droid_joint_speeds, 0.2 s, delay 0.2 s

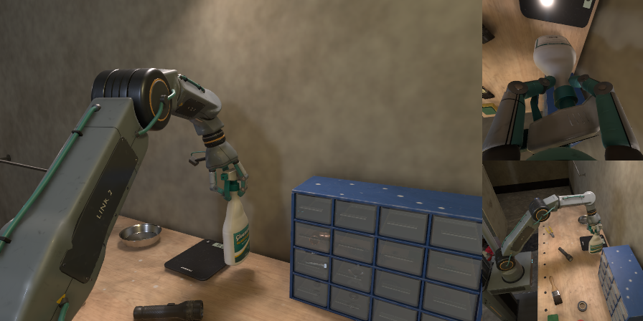R joints -18 41 61 -41 83 20, 688 128 1141, 23 -22 -95, 89 -34 29, 23, tips 0 -21 146, 17 9 146, -15 9 146. Torso joints 567. Camera -32 -344 1411, 83 52 -20, 53 -85 -1

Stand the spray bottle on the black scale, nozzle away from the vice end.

[-0.09, -0.08, 0.15, 0.23, -0.26, -0.53, 0.94, 0.000, 0.000, 0.000, 0.000, 0.000, 0.000, 0.000, 0.000, 0.000, 0.000]
